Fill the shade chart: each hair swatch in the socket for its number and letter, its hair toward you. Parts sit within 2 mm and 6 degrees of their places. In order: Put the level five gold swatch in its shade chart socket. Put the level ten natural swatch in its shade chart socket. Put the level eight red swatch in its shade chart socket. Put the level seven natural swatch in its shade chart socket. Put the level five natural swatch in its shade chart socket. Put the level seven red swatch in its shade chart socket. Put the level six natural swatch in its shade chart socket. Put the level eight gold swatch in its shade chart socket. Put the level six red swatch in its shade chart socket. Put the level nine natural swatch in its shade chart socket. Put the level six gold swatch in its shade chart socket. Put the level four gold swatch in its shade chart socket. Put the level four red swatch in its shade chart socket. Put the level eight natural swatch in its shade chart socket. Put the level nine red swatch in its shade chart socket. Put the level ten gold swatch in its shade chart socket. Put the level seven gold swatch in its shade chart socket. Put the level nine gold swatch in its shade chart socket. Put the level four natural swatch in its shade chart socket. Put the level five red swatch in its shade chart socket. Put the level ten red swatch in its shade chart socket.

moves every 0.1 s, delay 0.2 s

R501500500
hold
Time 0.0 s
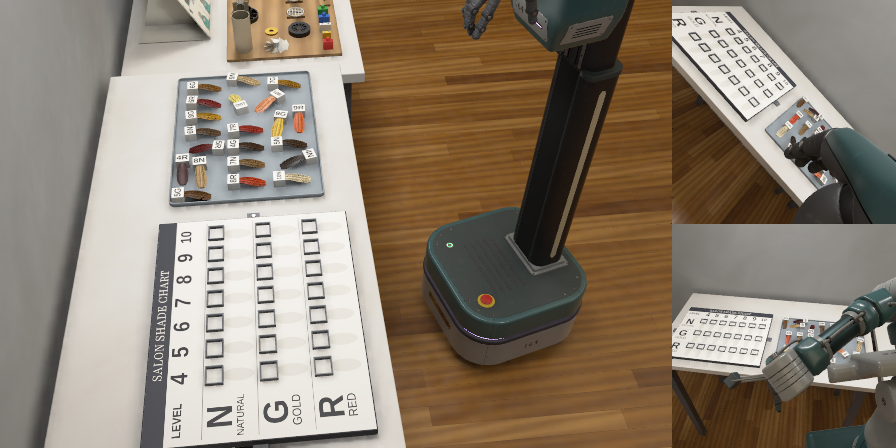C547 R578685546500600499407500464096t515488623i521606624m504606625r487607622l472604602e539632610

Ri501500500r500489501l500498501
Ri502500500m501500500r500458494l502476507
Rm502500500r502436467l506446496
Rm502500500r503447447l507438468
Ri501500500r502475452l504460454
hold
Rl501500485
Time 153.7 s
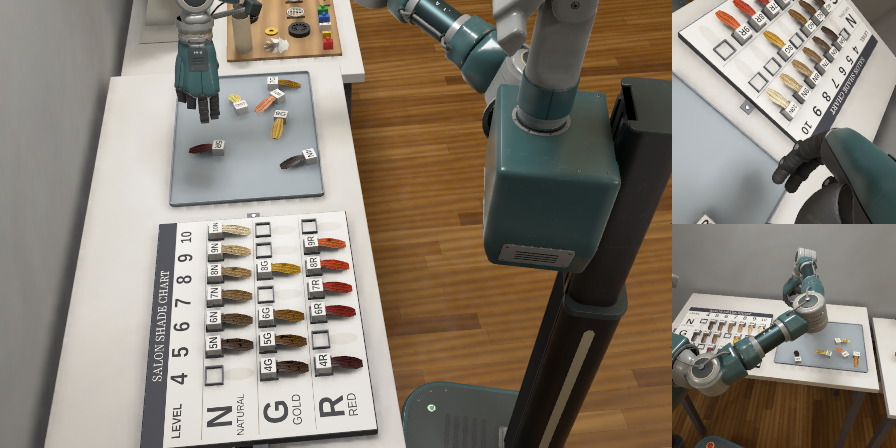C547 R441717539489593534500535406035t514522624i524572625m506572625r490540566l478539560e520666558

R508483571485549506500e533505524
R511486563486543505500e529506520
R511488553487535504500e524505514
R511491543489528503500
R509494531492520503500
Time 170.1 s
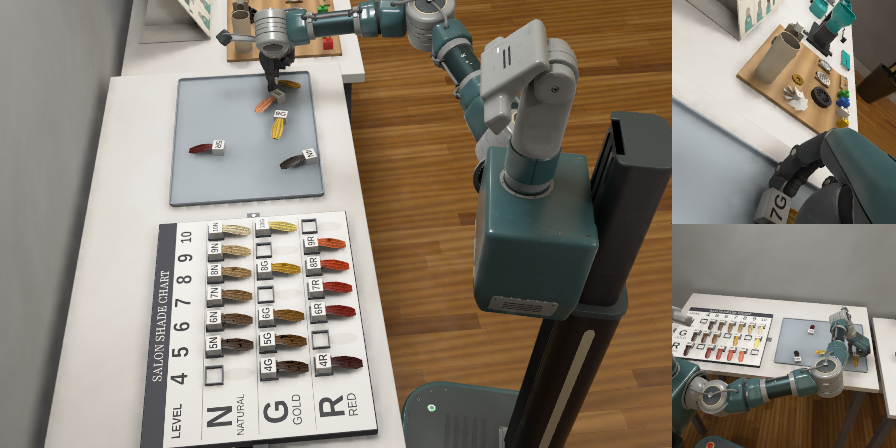C547 R464760610498600500498500600026t515524624i524564626m507567625r490540566l479539560e549702578

Ri499493498m499493497r500500497l501501497
Rt501513497r500500497
Rl500500498
R501498499m500493498r500500497l500500498
R501492499
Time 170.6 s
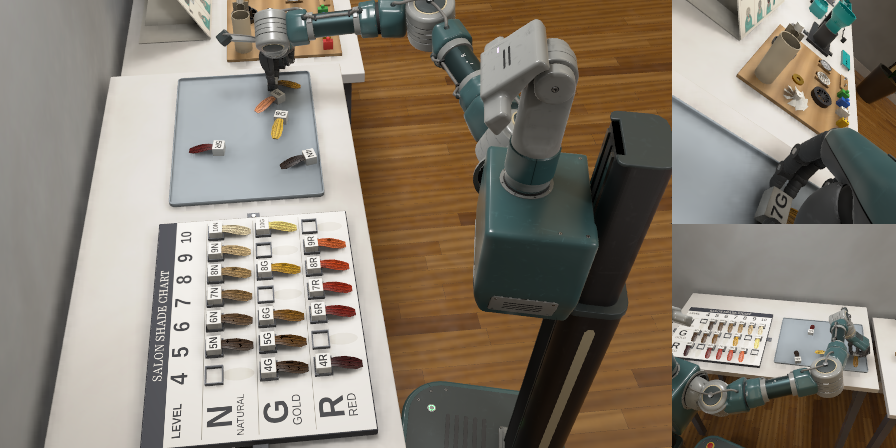C547 R464760610498600500497500600023t515527624i524565625m506565625r490540561l479540556e549702578

R501484498r500501497l500501498e502494499
R501474492e502489498
R501469482500499500500
R502473466r500501498l500501498
R503482452
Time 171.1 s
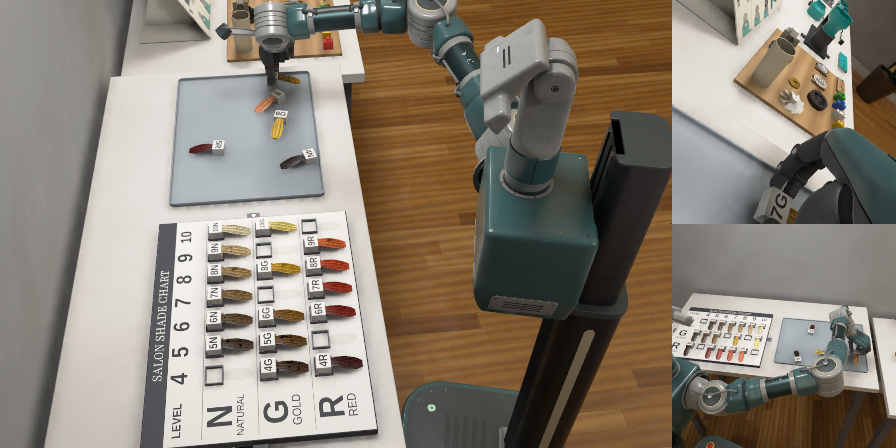C547 R464754609498600500498500600023t515526624i524565625m506565625r490541558l479540553e550700577

R503491444e498492497
R503496442500499500500r499502499e494492496
R504499441e492493495
R504500441e488493493
R503500441
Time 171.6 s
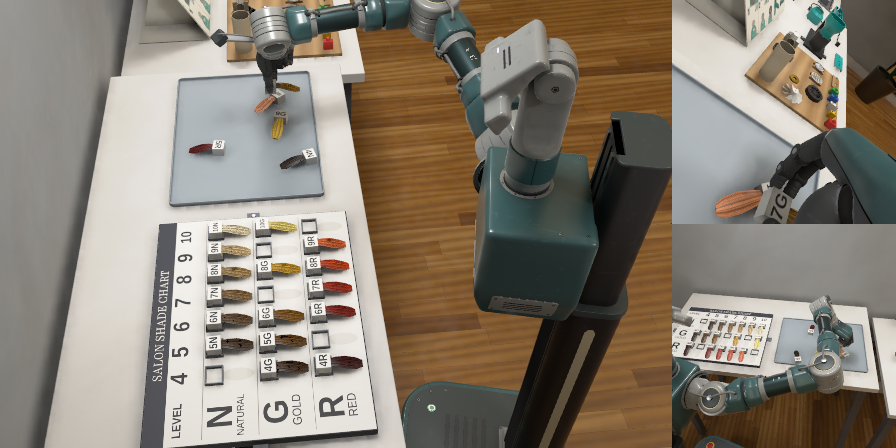C547 R465746587498600501496499600023t515526624i524565625m506565625r490542556l478541551e550695576

R503499442499499499500
R504499442
R504499442e478491485
R503499442500499500500e475490482
R503499441e474489479
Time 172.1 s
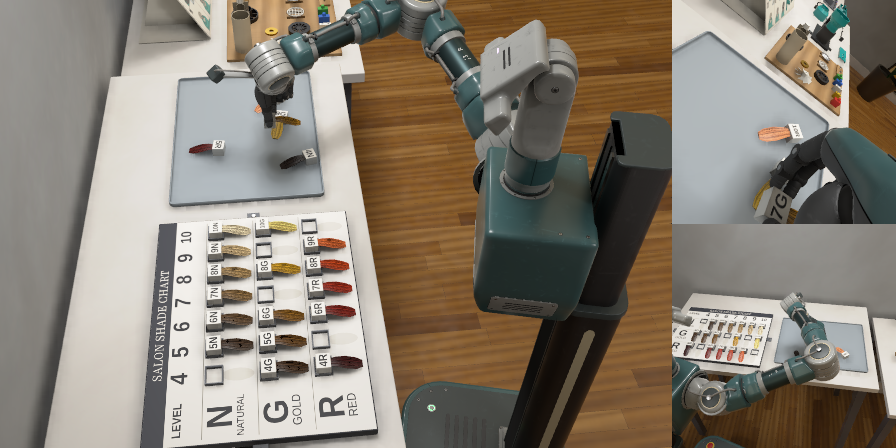C547 R466746557498600500495500600023t515526624i524565625m506565625r490543556l478541551e541692571

R503499441e474482474
R503499442499499500500e474480470
R503499442t500513496m500492497e475476465
R504499443e475481463
R504499443e476480459
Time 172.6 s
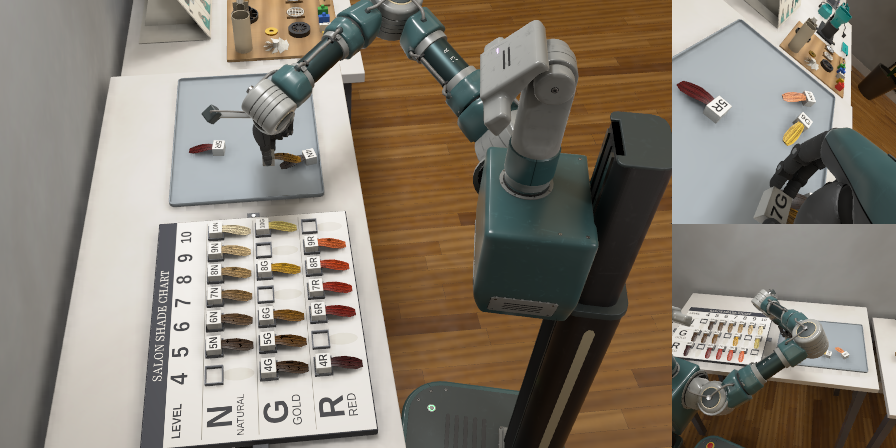C547 R467746528498600500494500600023t515526624i524565625m506565625r490543556l478541551e528684559

R503499442500499500500e477482456
R503499442e479484454
R503499442e483484451
R503499442499499500500e485487451
R503499442e484495453
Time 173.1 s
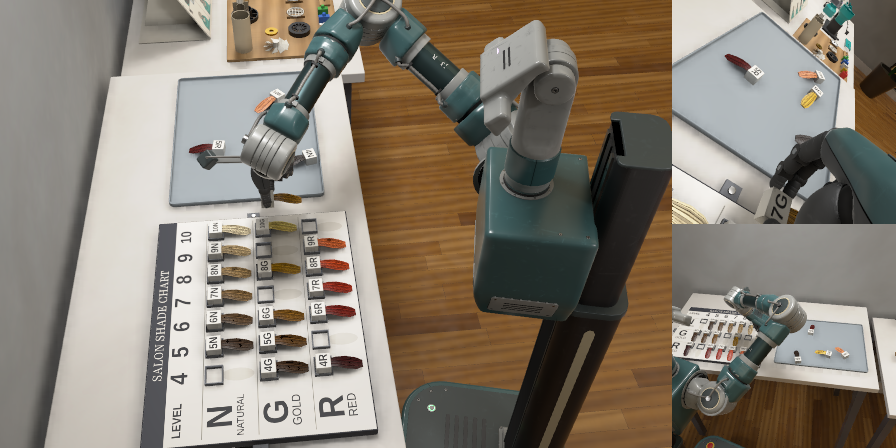C547 R469747498498600500492500600023t514526624i524564625m507565625r490543556l478541551e515674537

R503499442e484501454
R503500443e486504454
R504503445500499500500e487509455
R504508450e483522464
R503514464e482530479
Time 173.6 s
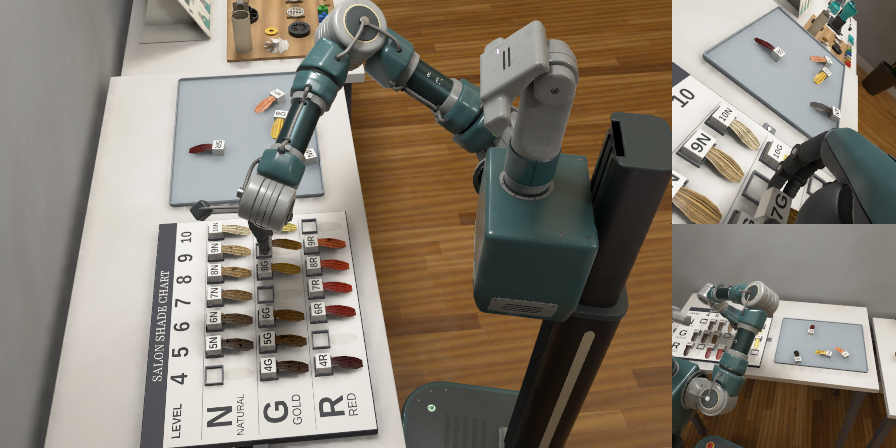C547 R470746469499600500492500600023t514526624i524564625m507565625r490543556l478541551e508671513

R501517481e485529491
R501512494e492517499
R501504498
hold
hold
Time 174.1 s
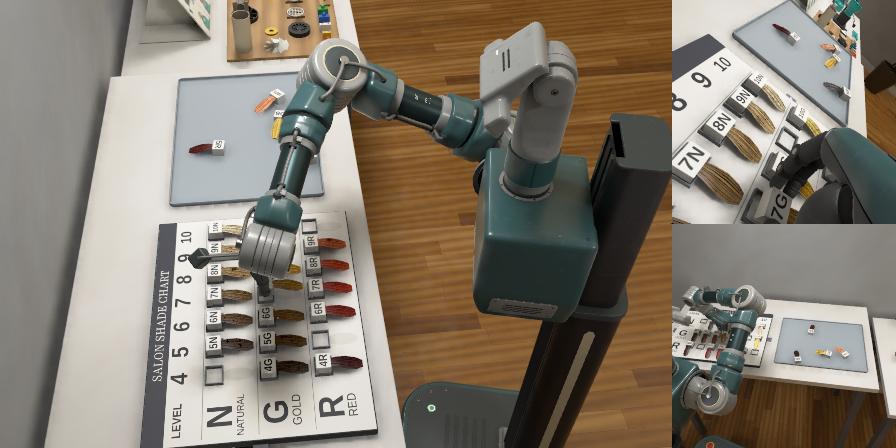C547 R470753454499600500491500600023t514526624i524564625m507565625r490543556l478541551e500682502

R501500500
hold
R501501501
hold
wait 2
R500503501501501499500e497507500
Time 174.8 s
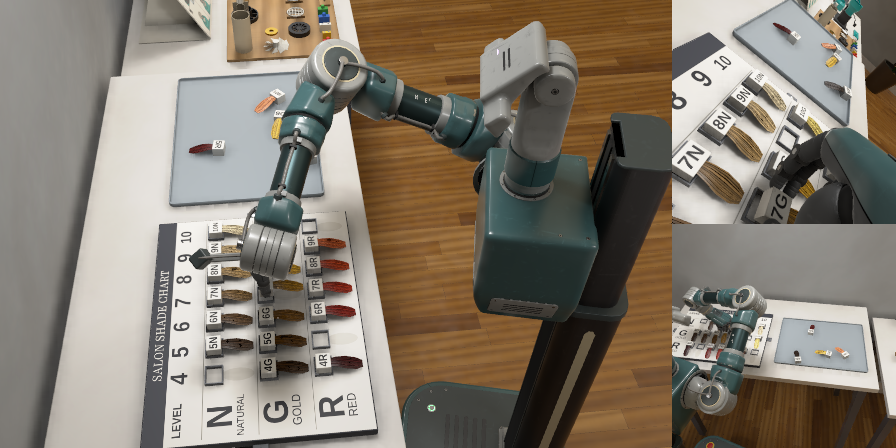C547 R471753454499600500491500600023t514526624i524564625m507565625r490543556l478541551e500682502

R500506501502502498500e495512499
R500508501502502498500e494516500
R500507500e494515501
R501507500e495513503
R501506499t501510498i499496499m500494497e496512503
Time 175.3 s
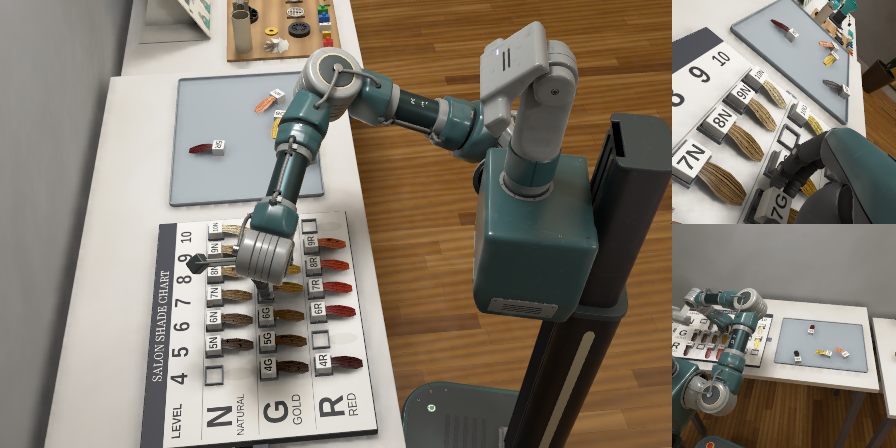C547 R470755454501600502493498600023t514526624i524564625m507565625r490543556l478541551e499686502

R502505499t500503500i500499500m500498500e497511503
Rt500499500i500501500m500501500e497512503
Rt499499500i500502500m500502501
R501499499t499498500i500502500m500502500e497510502
Ri500502500m500502500
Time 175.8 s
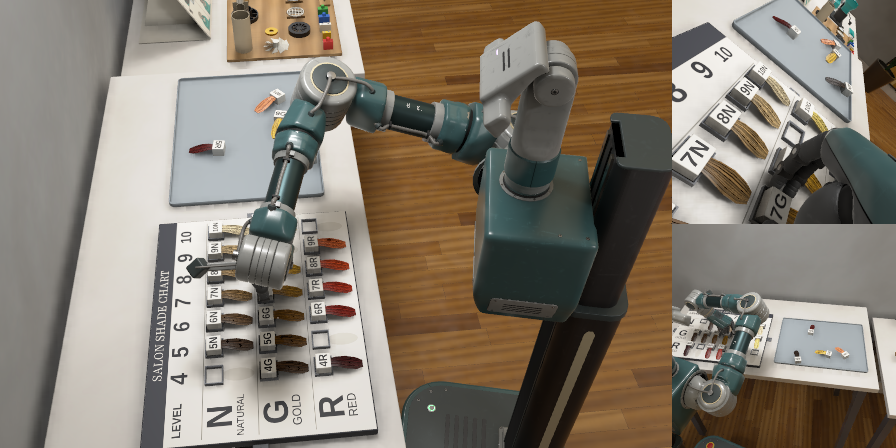C547 R470757454501600501493499600026t515525624i524565625m507566625r490543556l478541551e497692503

hold
Ri500502500m500503500r500498502l500499501
Rt501501500i500502500r500499504l500499503
Ri500502500r500497505l501498507
Rt501500500r500499506
hold
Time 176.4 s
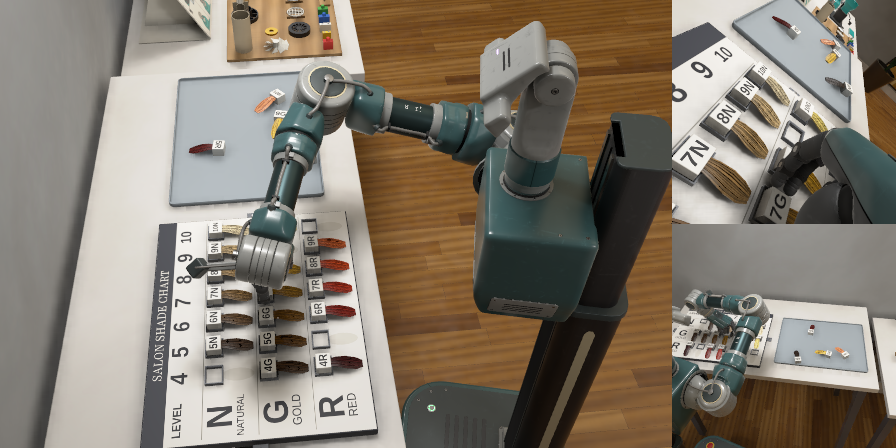C547 R470757454501600502493499600031t514523624i524568625m507569625r490541557l478540552e496694504

R501499499r500501503
Rr500500502l500500501
Rr500500502
Rl500500501
Rr500500501
R501496500r500500501
R501489500
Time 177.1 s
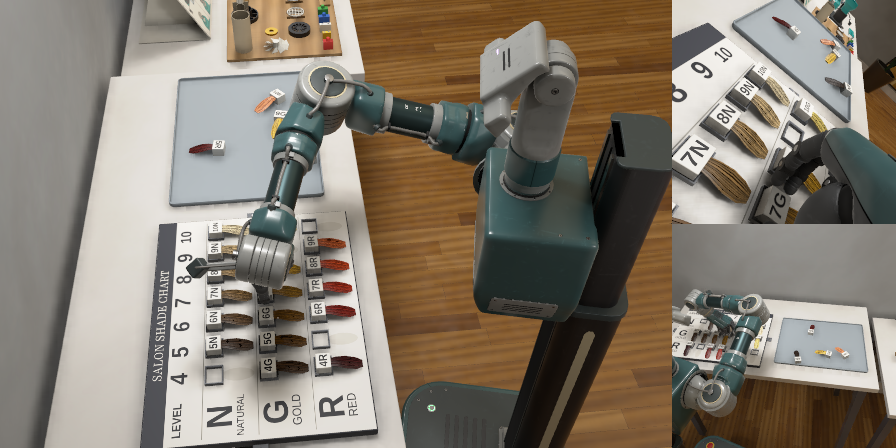C547 R470757454501600502493499600031t515524624i524570625m507570625r490540565l478539559e496694504

R501482505500498500500t500498500i500502500m499502500e506482505
R501476515500495500500e512468513
R501478531500491500500e516466528
R501486546499487500500e517477546
R501494555499484500500
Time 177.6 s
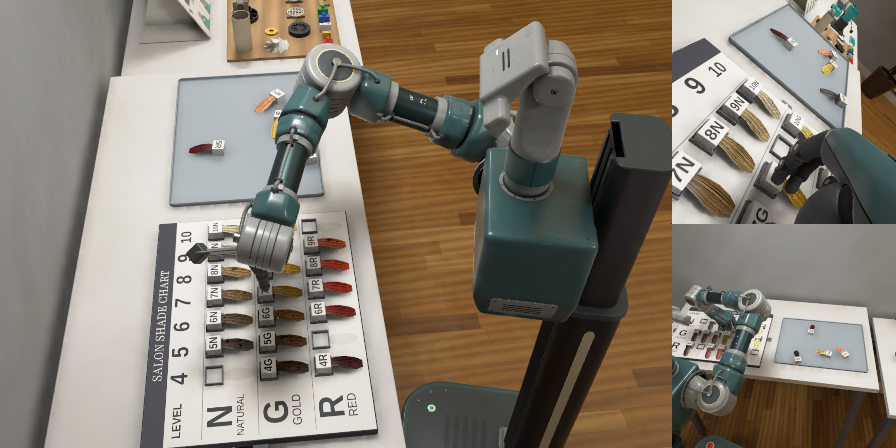C547 R470749458501600502488498599034t515522624i524571625m506571625r490540566l478539559e499687506

R501498557500482500500
R501500557501482500500
R501500556500482500500
R501500555500483500500e535503558
R501500556500483500500e540505555
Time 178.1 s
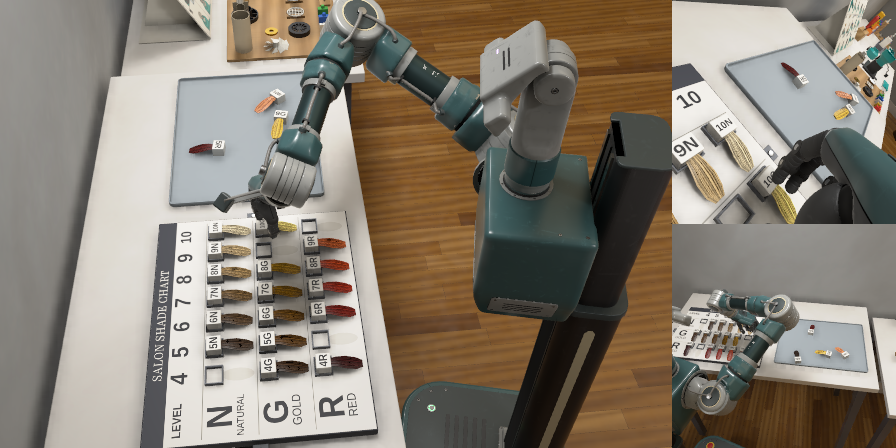C547 R470747486500600501460499592035t515522624i524572625m506572625r490540566l478539559e509680534

R501499555500483500500e545510554
R501500556500482500500e549516552
R501500556500482501500e552520547
R501500556500482501500e555524543
R501500555500483500500e555526537
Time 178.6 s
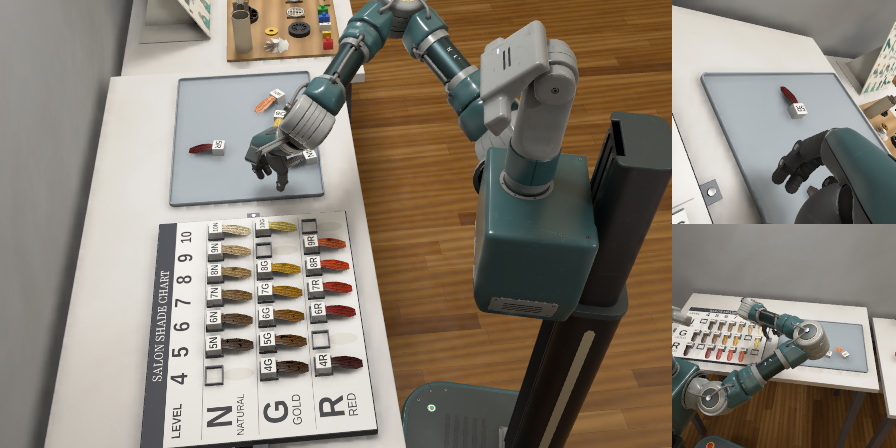C547 R470747516500600501434499575035t515522624i524572625m506572625r490540566l478539559e531685562

R500500555500483500500e554528530
R500500555500482500500e552529524
R500500556500482501500e550529519
R501500556500482501500e544526513
R501500556500482500500
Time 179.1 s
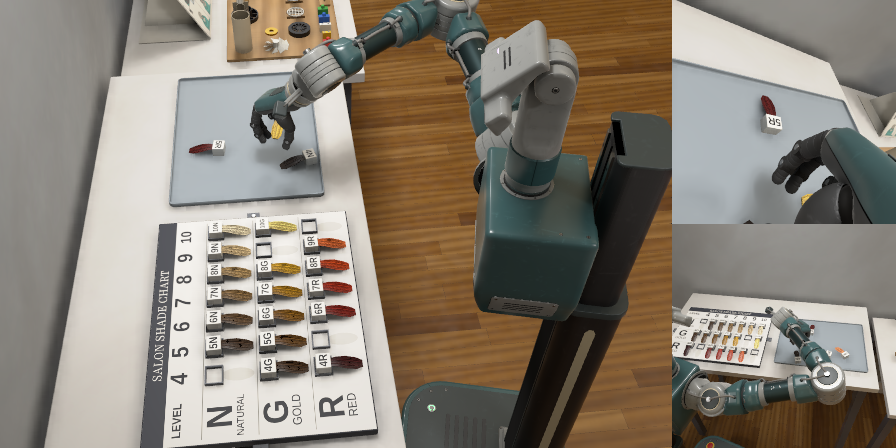C547 R470747545499600500414499551035t515522624i524572625m506572625r490540566l478539559e558697579

R501500555500482500500
R500499553500483501500
R500503544500486501500
R501507530501490500500
R501508516501494500500
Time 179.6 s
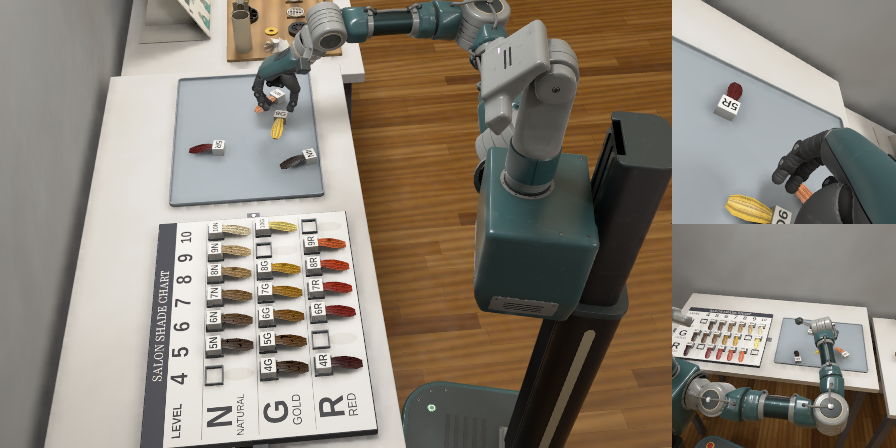C547 R470747573498600499403499523035t515522624i524572625m506572625r490540566l478539559e576708583

R501504505
hold
hold
hold
hold
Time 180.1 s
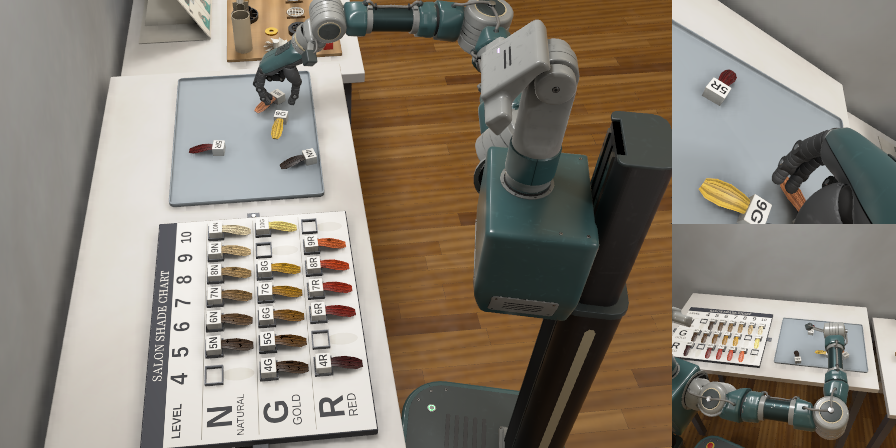C547 R470750580498600499401499516035t515522624i524572625m506572625r490540566l478539559e578710584

hold
hold
R500499498
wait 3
R501508498
R502516498
R502521498
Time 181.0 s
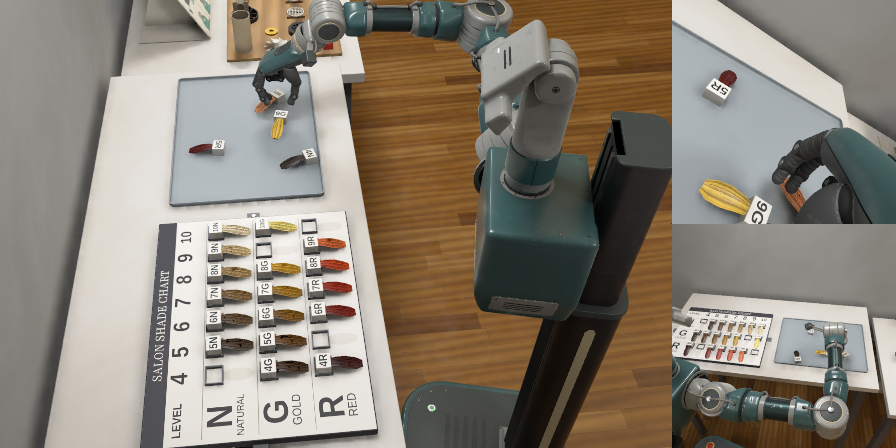C547 R470750579498600500401498516035t515522624i524572625m506572625r490540566l478539559e577710584

R501519499t500502500i500498500m500497500
R501514499t500505500i500496500m500495500
R501509499i500496500
Rt500504500i500496500m500495500
Rt500503500i500496500m500495500
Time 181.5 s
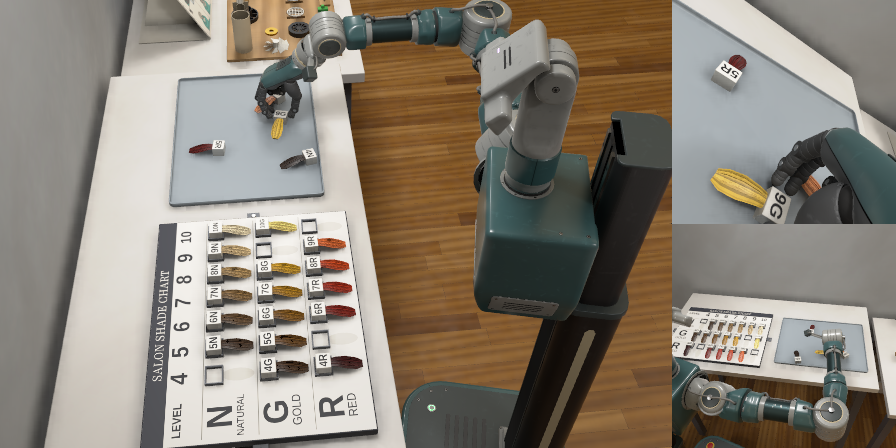C547 R470759579498600500401499516029t515524624i524569625m506568625r490540566l478539559e578712584

Rt500499500i500496500m501500500
Rt500502500i500499500m500499499
R501498499t501508498i499498499m500496498r500500499l501500499
R501493499t501514497i499496499m500493498r500500497l501500497
R501484498t501515496i499494498
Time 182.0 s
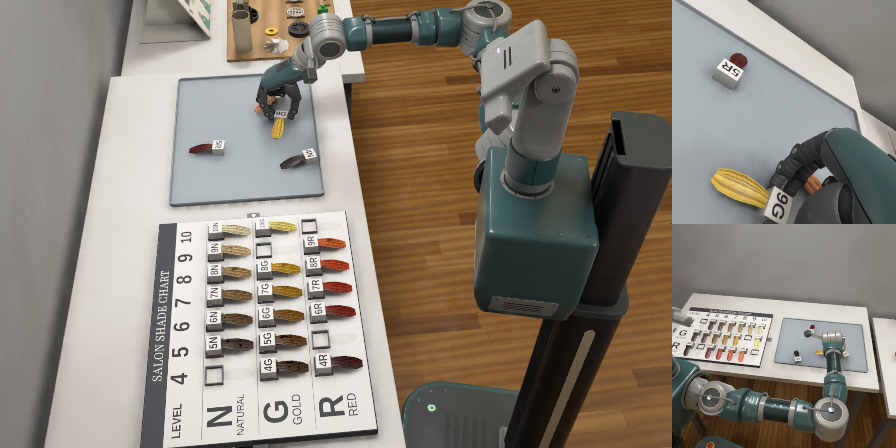C547 R470760579498600500401499516026t515525624i524566625m506566625r490540566l478539559e578712584

R500474491500497500500i499493498m500493497r500500497
R500468482500492500500m499492497r500500497l501501498
R499473466500482500500l501501498e494491499
R499482451500474500500r500500497l500501498e492490499
R499491443500470500500e486489498
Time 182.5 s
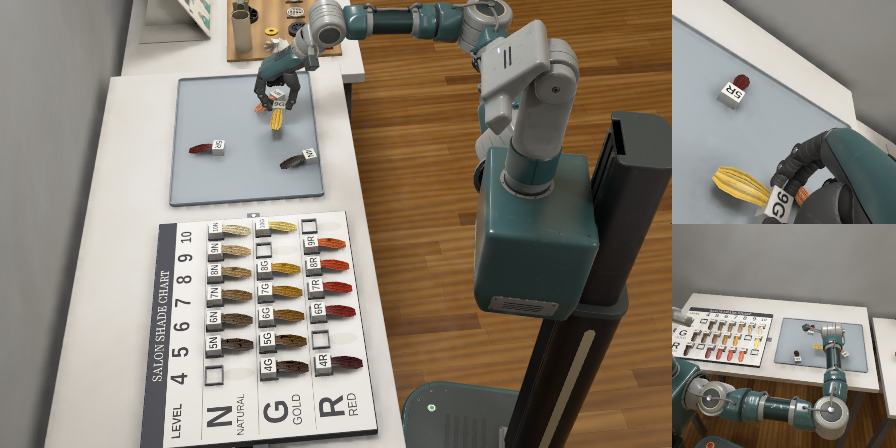C547 R470749575498600499400499509023t515527624i523566625m506565625r490540561l479540555e577711584

R500496441500470500500r500501497l500500498
R500498441500470500500
R500500441500469500500r500501498l500501498
R499500441499469500500
R499499441499469500500r500501498
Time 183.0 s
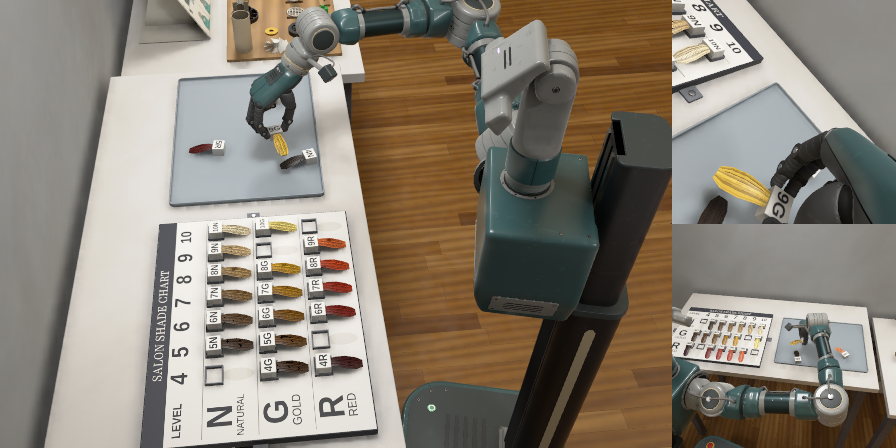C547 R469746546499600500409499458023t515527624i523566625m506565625r490541558l479540553e570705583

R499499441500469500500e465488490
R499499441500469500500e462487487
R500499441500470500500e461490485
R500500442499470500500e457494481
R499500442499470500500e456495478
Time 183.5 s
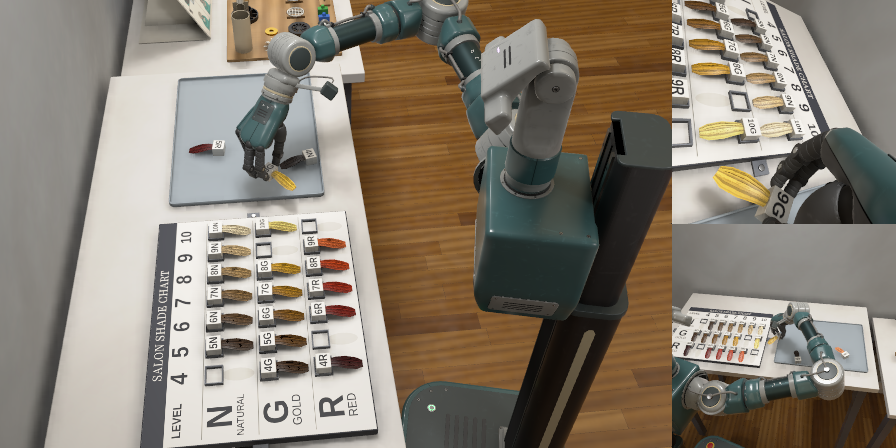C547 R468746517499600500445500417023t515527624i523566625m506565625r490542556l478541552e553699578

R499500442499470500500
R500503444500470500500
R500506448500473500500
R500512463500481500500e470506477
R501516479500489500500e484505487
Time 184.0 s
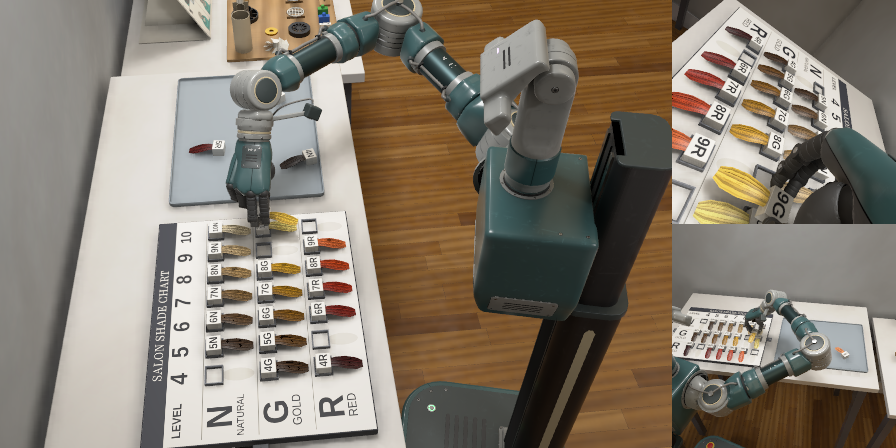C547 R468747488500600500495500400023t515527624i523566625m506565625r490542556l478541552e530697566

R501512493t499514497m500493498r499501500l500501499e494506496
Re498503499
R500500499
hold
hold
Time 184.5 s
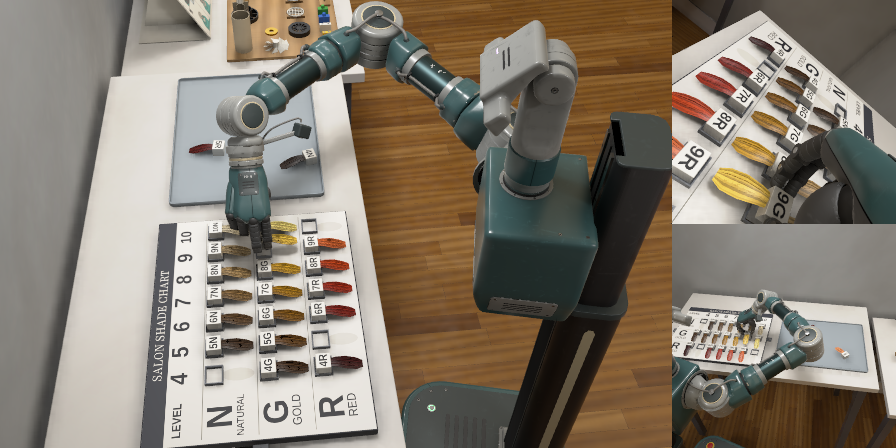C547 R467752480500600500509500400023t514527624i523566625m506566626r490543556l478542551e521699560

hold
R502503499500501500500
R503506499
R503508499500501500500t502514496m500492497
R501508499
R501508499
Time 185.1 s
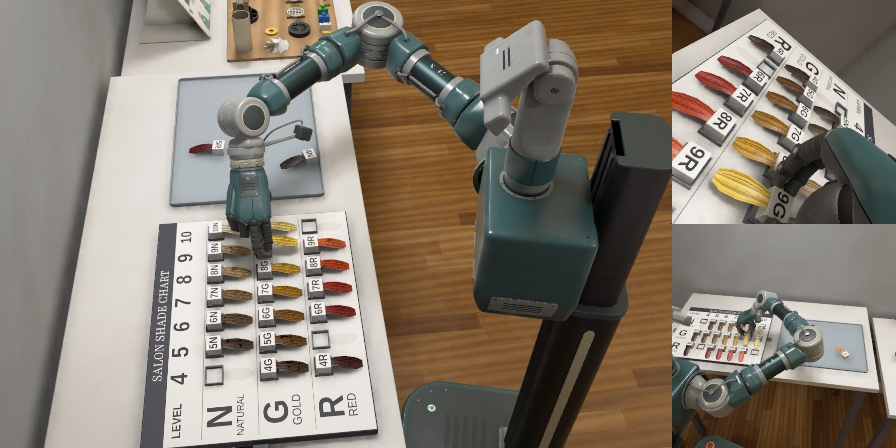C547 R468753480500600500508500400023t514527624i523566625m506566626r490543556l478542551e521700560

R501506499t501510497i500495499m500494498
R501504499t500504500i500499500m500498500
Rt499500500i500501500m500501500
Rt500499500i500502500m500502500
R501499499t500499500i500502500m500503500
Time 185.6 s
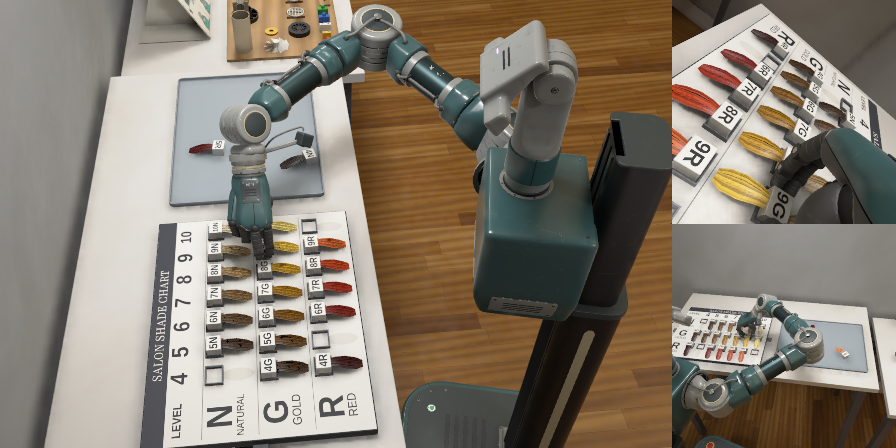C547 R468757480500600499508499400024t514527624i524566625m506566625r490543556l478542551e521702560

Rt500498500i500503500m500504500
Ri500502500
Ri500501500m500504500
hold
R501499498
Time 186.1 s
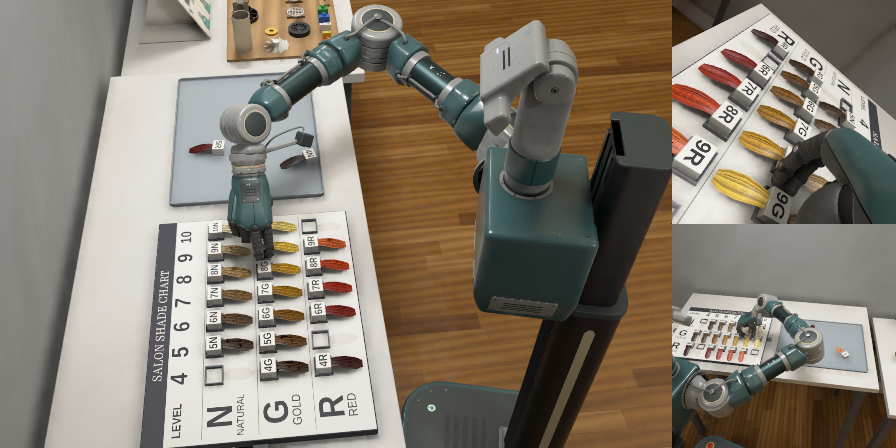C547 R468757480500600499508499400030t514524625i524569625m506568625r490543556l478542551e521702560

R501493498
R501485500500502500500t500498500i500501500m499504501
R502479506500509500500i500502500m500502500r500498504l500499501
R505478514500518500500t501498500m500501500r500499504l500498503e522485515
R507483520501526500500m500499500r500498507l501498506e530485520
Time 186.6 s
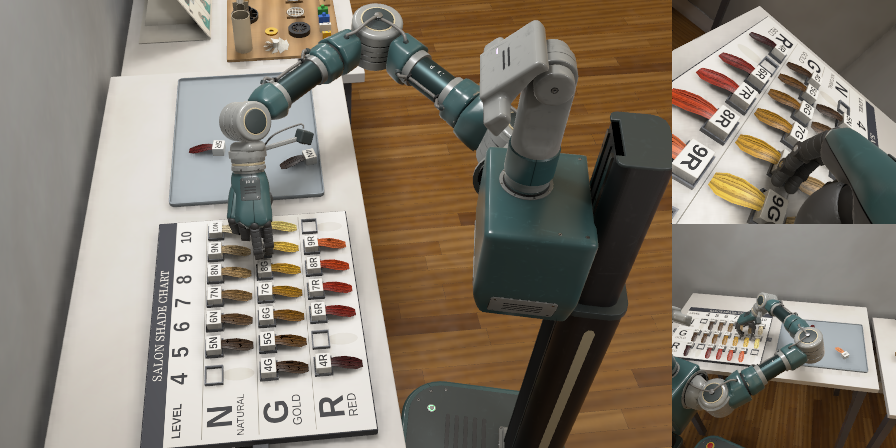C547 R468754480500600499507499400032t514523625i524569625m506572625r490543556l478542551e522701560

R508489524501531500500i500501500m500499500l501499504e536486522
R508495526500533500500r500500504l501498503e538489521
R508497526500534500500r500500502l501499503
R509498525500534500500r500500502
R509499525500534500500
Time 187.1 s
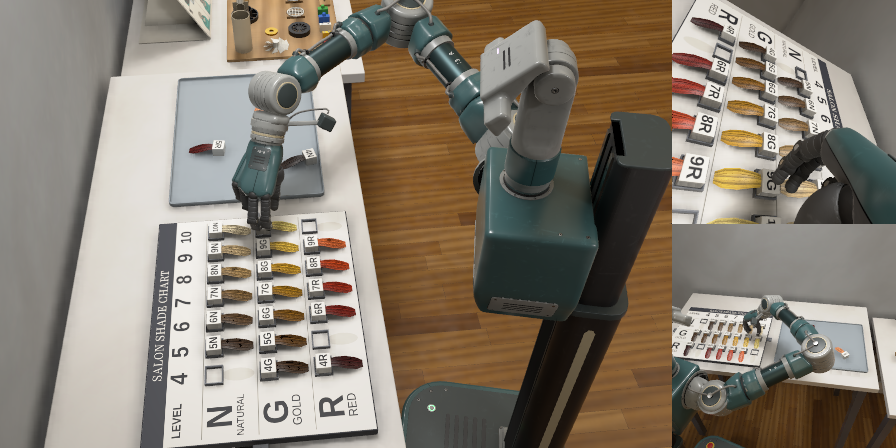C547 R471747491500600500463500407035t515522625i524571625m506572625r490541563l478540556e537693570

R509500526500534500500r500500501l500500501
R508500526500535500500l500500501e528496509
R508499525501535500500e523498507
R508499525501534500500e519507508
R508500526500534499500
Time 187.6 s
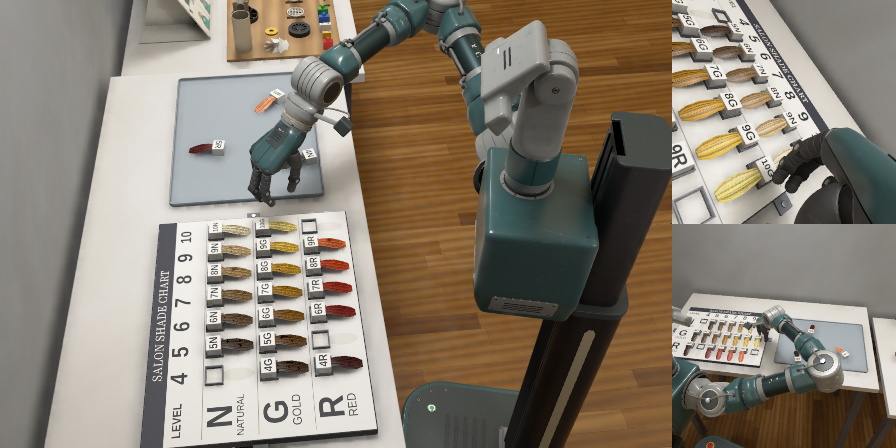C547 R475747504499600499417499444035t515522625i524572625m506572625r490541566l479539559e554691576

R508500527500535499500
R508499526501535500500
R509499525501534500500
R509499525501534500500
R508500526500534500500e501495498
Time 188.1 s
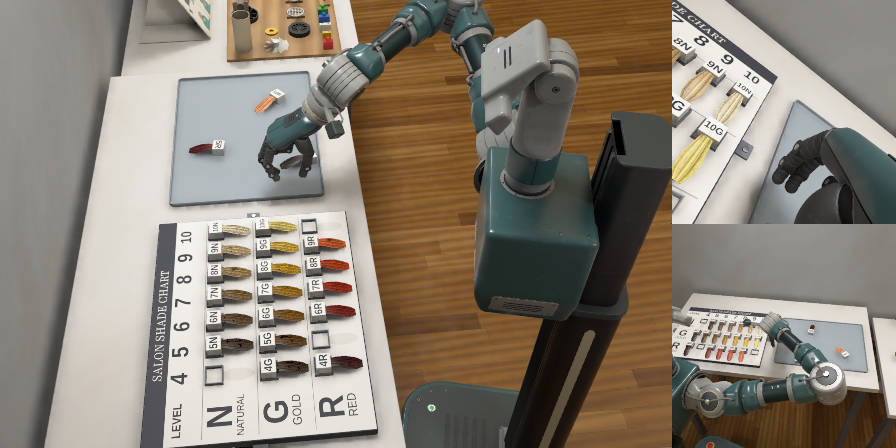C547 R479747518499600499400499502035t515522625i524572625m506572625r490541566l479539559e561694579

R508500526500534500500e499493497
R509499526501534499500e496499499
R509499526501534499500e493505500
R508500526501534499500
R508501525501534500500
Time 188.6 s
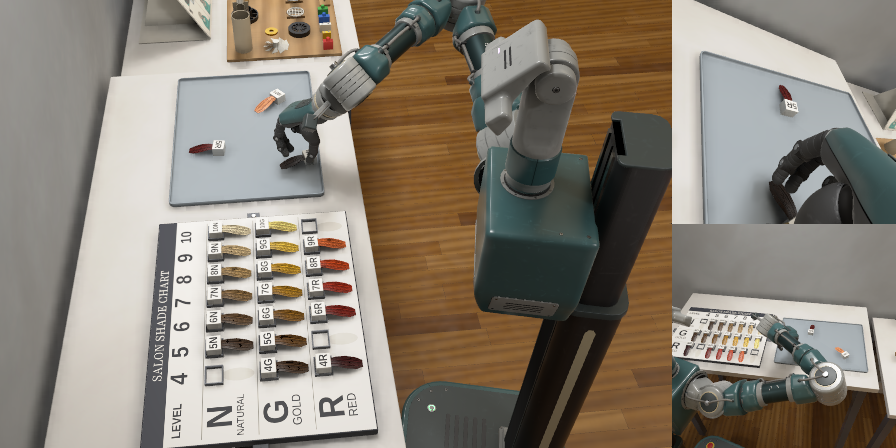C547 R483746532498600499418499558035t515522625i524572625m506572625r490541566l479539559e562693579

R508503523501531500500
R506507517500524499500
R504511511500516499500
R503508505
R502503501501502500500
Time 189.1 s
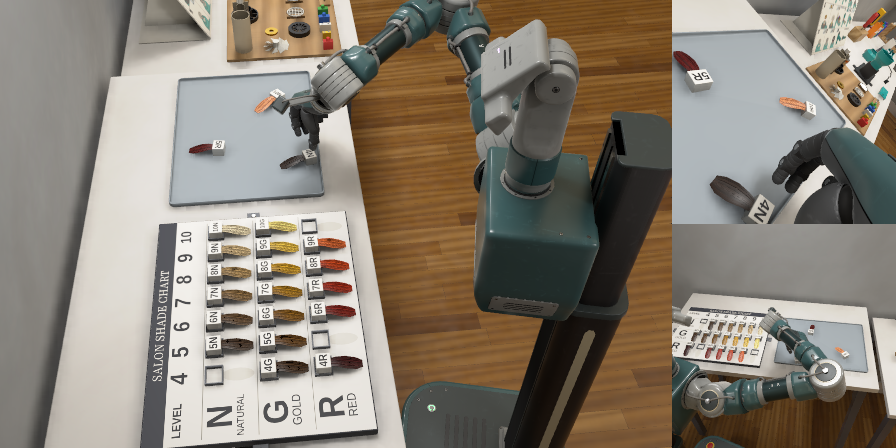C547 R486748545498600500460500592035t515522625i524572625m506572625r490541566l479539559e558693578

hold
hold
R500508498e500500500
R500517498e499502501
R501522499
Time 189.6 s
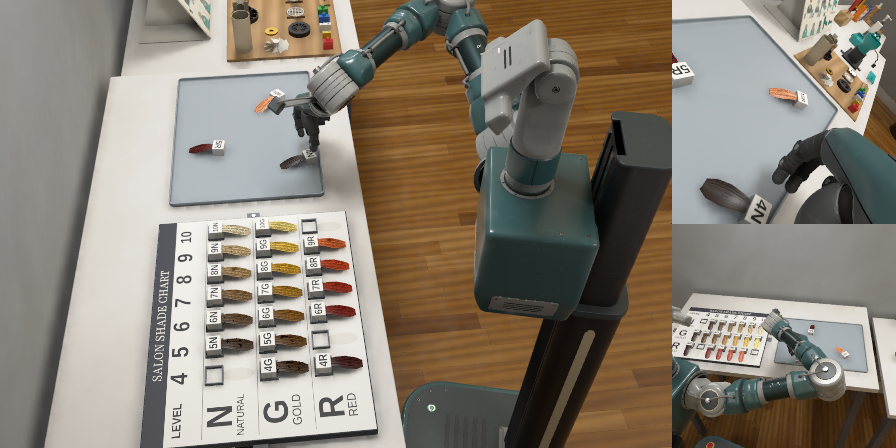C547 R487750546498600500466499594035t515522625i524572625m506572625r490541566l479539559e557694578

R501521499t500504500i500498500m500497500
R502515499t500506500i500496500m500495500
R501508499i500496500m500495500
R501503499t500505500i500496500m500495500
Rt500502500i500496500m500495500
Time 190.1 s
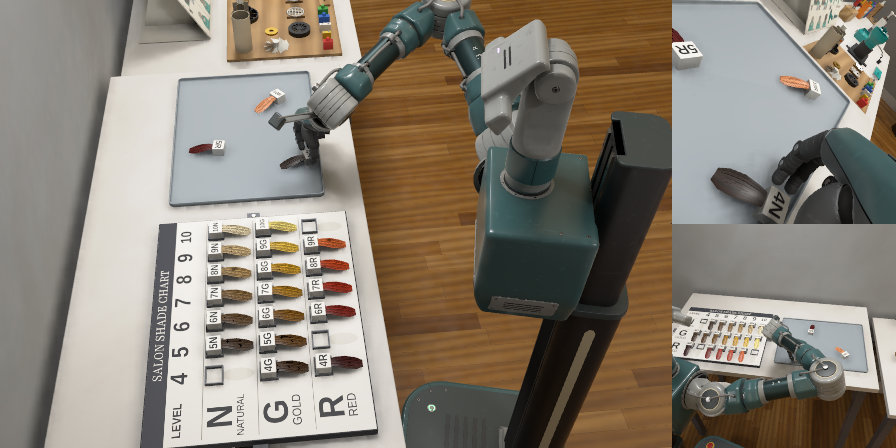C547 R487760546498600500466499594030t515524625i524570625m506570625r490541566l479539559e555696578

Ri500501500m500499499
Rt501507498i500498499m500497498
R501499498t501513497i499496499m500495498r500500497l501500498
R501492498t501515495i499493498m500493497
R500483497t501514496l501500497
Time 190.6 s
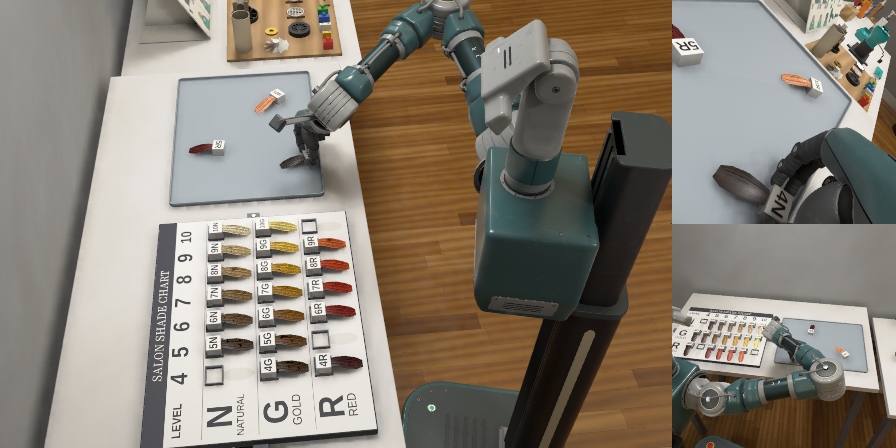C547 R487760546498600500466499594025t515527625i524568625m506567625r490541566l479539559e555696578

R498473491500495500500t501514496i499493498m500492497r500500497l501500497
R496468481500488500500
R492473464500478500500r500500497l500500498e494484493
R488483450500470500500m499493498r500501497l500500498e487483491
R486492443500466500500e482486489
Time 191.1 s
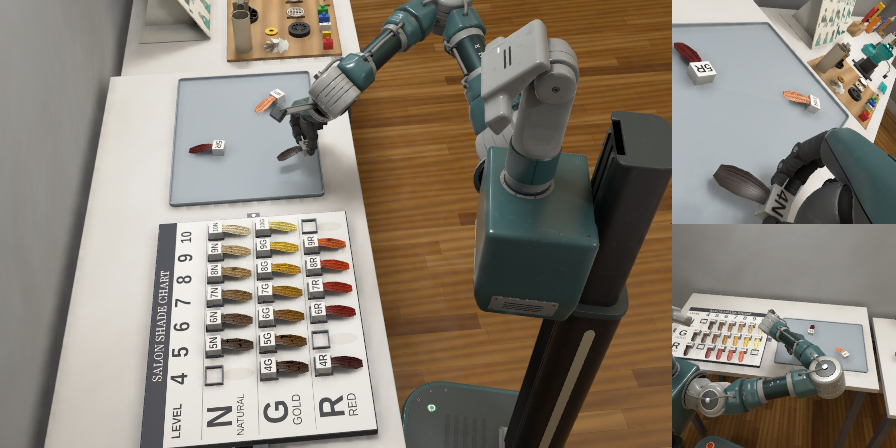C547 R486750541498600500456499590023t515528624i523567625m507566625r490540561l479539555e556693578

R486497443499465500500r500501497l500501498e481491489
R486499443499465500500e479493488
R486500443499464500500e478494487
R486500442500464500500r500501498l500501499e477495486
R486500442499464500500e476497485
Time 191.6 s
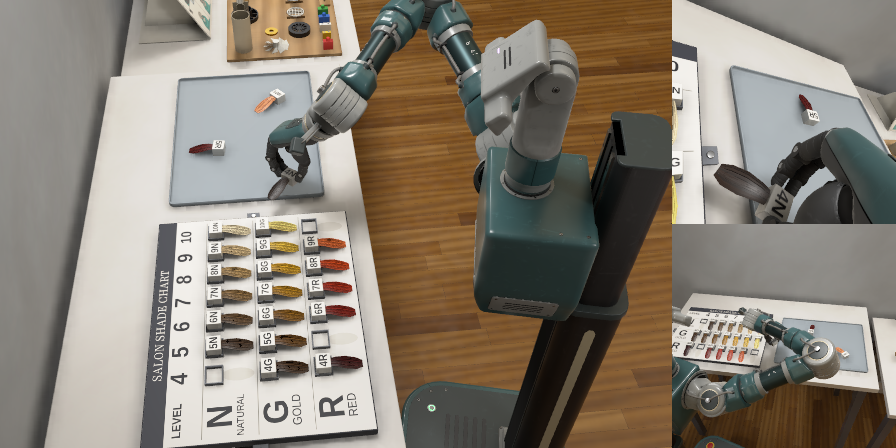C547 R478747513499600500413500549023t515528624i523567625m506566625r490541557l479540552e546686571

R486500442499465500500e475499484
R485500443499465501500e474500483
R485500443499465501500r500501500l500501499e473502481
R485500442499464500500e472503479
R486500442499464500500e470506475
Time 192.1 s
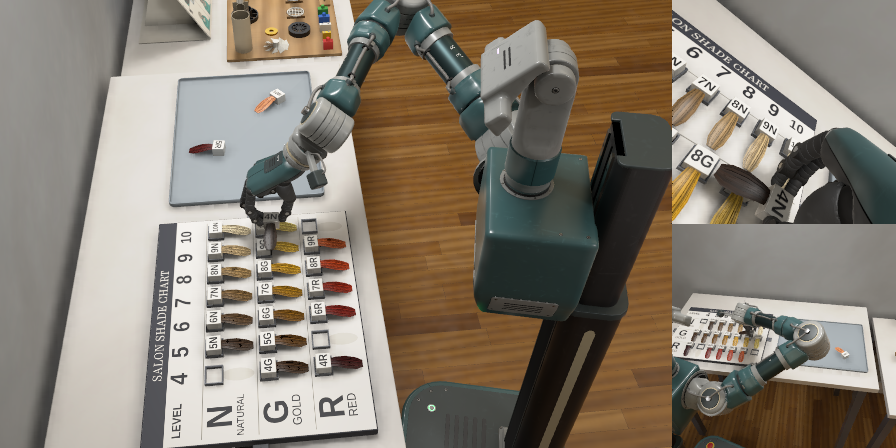C547 R471747484500600500401500489023t515528624i523567625m506566625r490542556l478541551e532683562

R486500442499464500500e469508473
R485500443499465501500e468512471
R485501443499465501500e467517467
R485501443499465500500e466523463
R486500442499464500500e465529458
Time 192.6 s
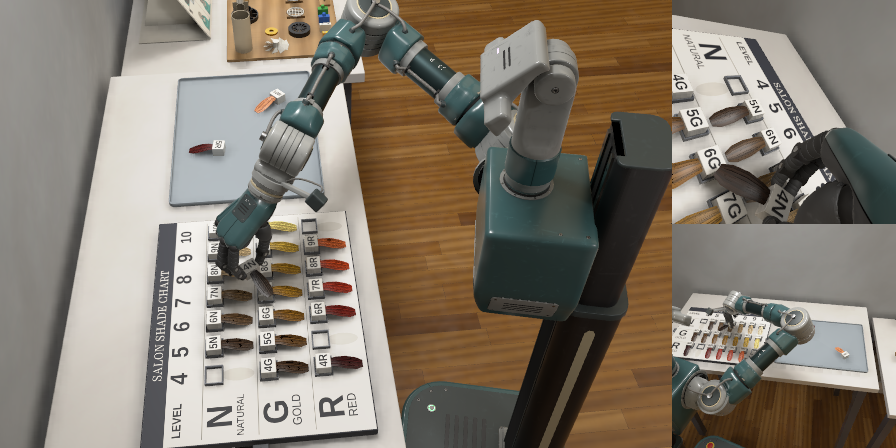C547 R463747455500600500426500433023t515528624i523567625m506566625r490543556l478542551e517685549

R485500442499464500500e466533452
R486501443500465501500t500514497e469533444
R486503444500466501500e474533437
R488505448499468501500e481530436
R492511462499476500500e489525449
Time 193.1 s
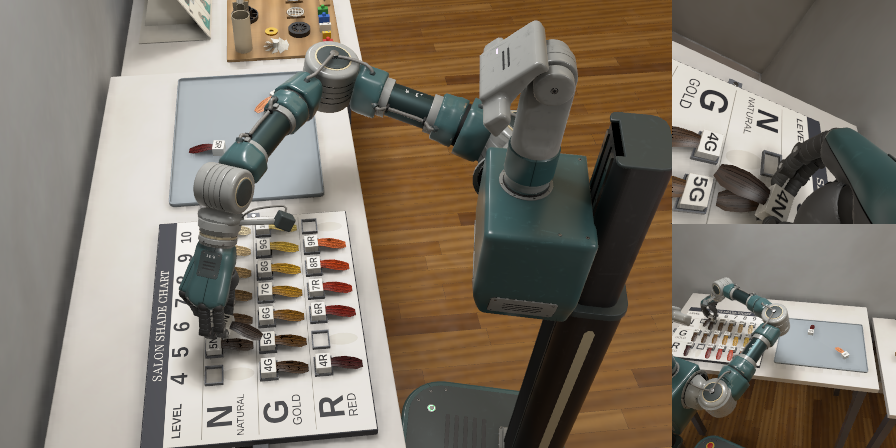C547 R455747427500600500479500402023t515528624i523567625m506566625r490543556l478542551e499699525

R496515478499485501500e495516468
R498512492e498509486
Re499505496
hold
hold
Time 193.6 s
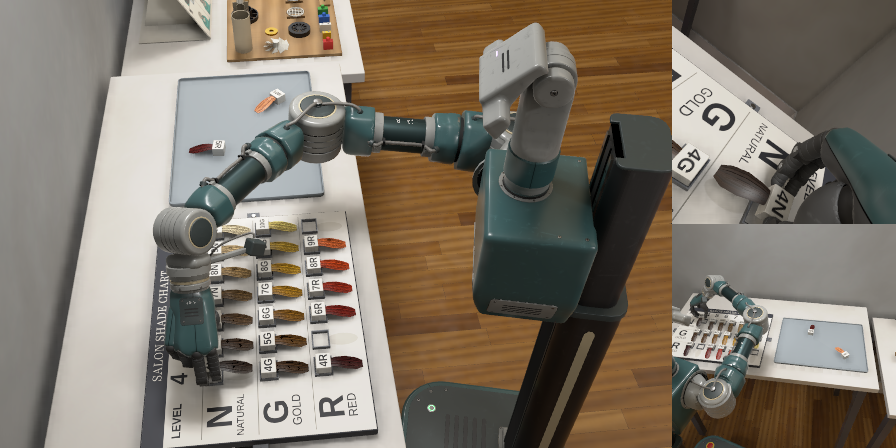C547 R452752413500600499509499400023t515528625i523567625m506566625r490543556l478542551e494709504

hold
hold
hold
R501500501
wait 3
R502503500500498500500
